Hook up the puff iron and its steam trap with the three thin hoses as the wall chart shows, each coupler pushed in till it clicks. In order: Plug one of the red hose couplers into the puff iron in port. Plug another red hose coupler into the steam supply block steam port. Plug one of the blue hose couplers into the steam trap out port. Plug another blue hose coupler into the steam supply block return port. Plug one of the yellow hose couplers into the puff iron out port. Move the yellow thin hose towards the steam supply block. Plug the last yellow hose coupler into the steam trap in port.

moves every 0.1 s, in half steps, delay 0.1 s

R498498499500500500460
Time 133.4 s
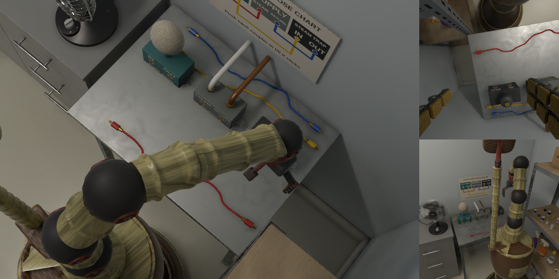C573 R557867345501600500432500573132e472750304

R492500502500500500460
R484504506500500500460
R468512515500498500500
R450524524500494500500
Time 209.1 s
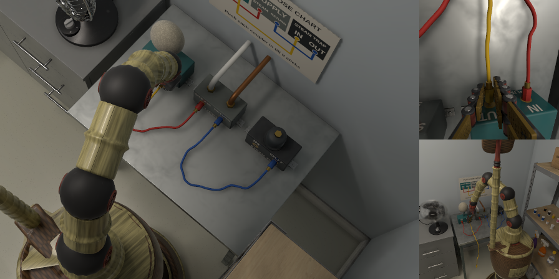C573 R486946436493597521423481561017e472791366

hold
hold
hold
hold
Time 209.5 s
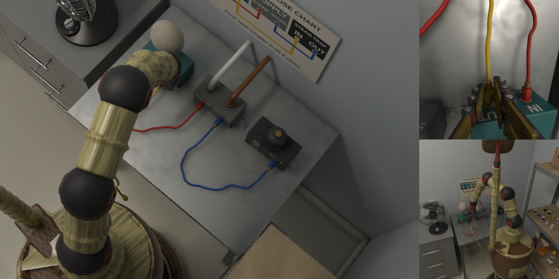C573 R486946436493597521423481561017e472791366

hold
hold
hold
hold
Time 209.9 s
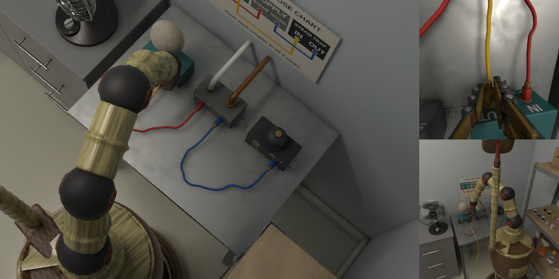C573 R486946436493597521423481561017e472791366

hold
hold
hold
R507496504
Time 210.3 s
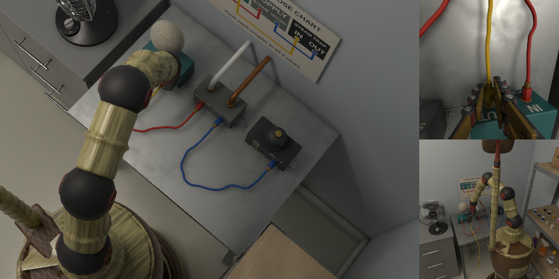C573 R486946436493597521423481561017e472791366

R511496509
R513494513
R512494511
R514494514
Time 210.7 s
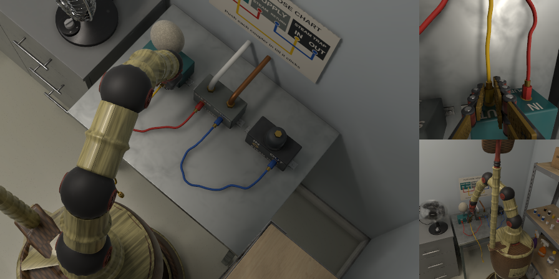C573 R487946437492598520423481561017e472792367

R518492517
R518492519
R518492519
R518490517
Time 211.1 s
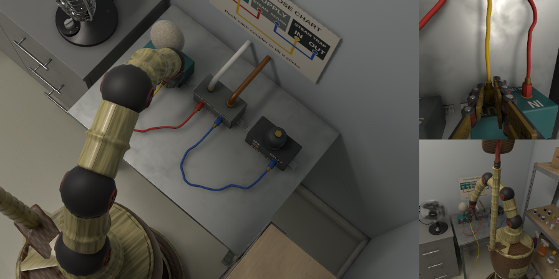C573 R488946438491598519423481561017e473793368

R516490516
R511492509
R502494501
R498496496
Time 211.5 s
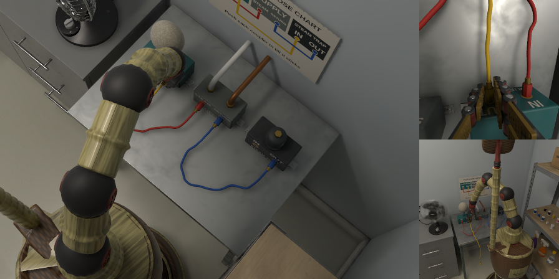C573 R488946438491598519423481561017e473793368

R496496492
R497496491
hold
hold
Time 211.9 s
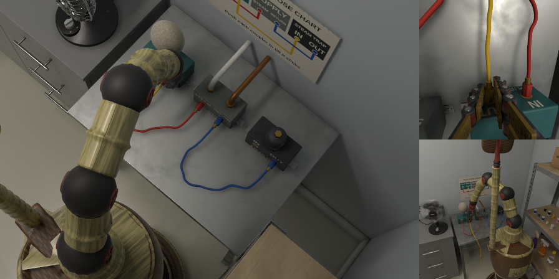C573 R488946438493597522423481561017e472792367

hold
hold
hold
hold
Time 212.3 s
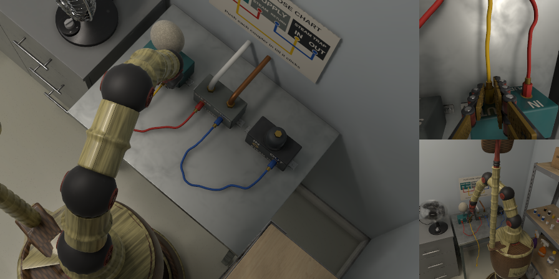C573 R488946438493597522423481561017e472792367

hold
hold
hold
hold
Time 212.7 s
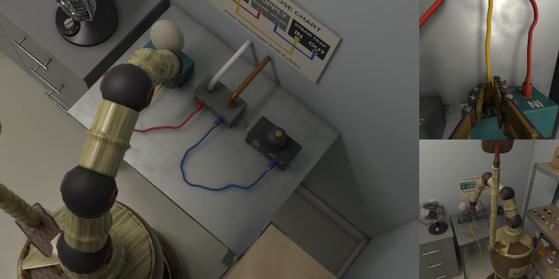C573 R488946438493597522423481561017e472792367

hold
hold
hold
hold
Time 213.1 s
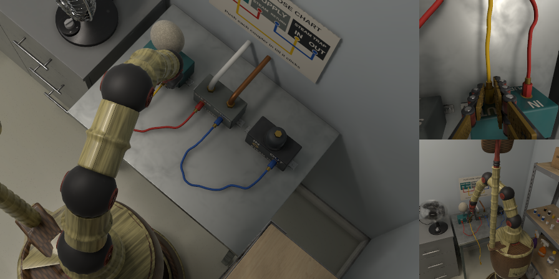C573 R488946438493597522423481561017e472792367

hold
hold
hold
hold
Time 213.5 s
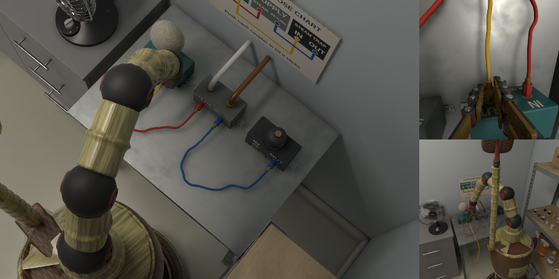C573 R488946438493597522423481561017e472792367

hold
hold
hold
hold
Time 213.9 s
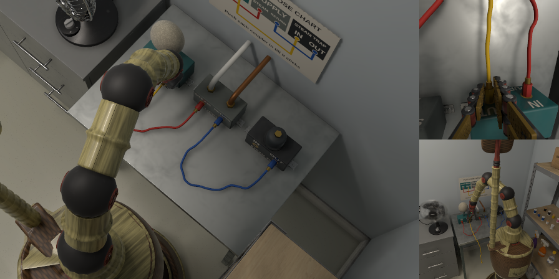C573 R488946438493597522423481561017e472792367

hold
hold
hold
hold
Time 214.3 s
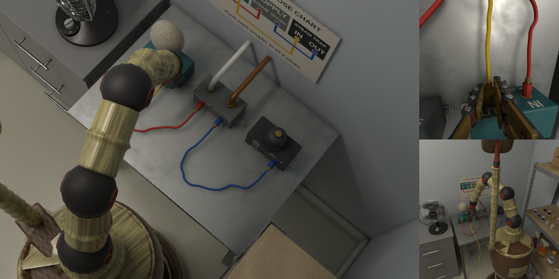C573 R488946438493597522423481561017e472792367

hold
hold
hold
hold
